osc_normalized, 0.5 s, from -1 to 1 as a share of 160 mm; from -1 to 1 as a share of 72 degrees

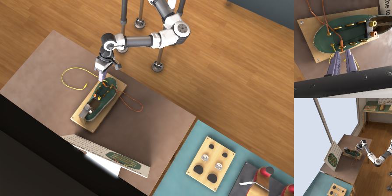R 764 77 113, 45 6 -89, 90 -6 44, 14. Base. Camera 1322 504 1699, -34 -10 -93, -48 87 8

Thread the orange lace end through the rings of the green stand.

[0.036, 0.002, -0.111, -0.008, -0.001, 0.000, 0.99, 0.000, 0.000, 0.000]
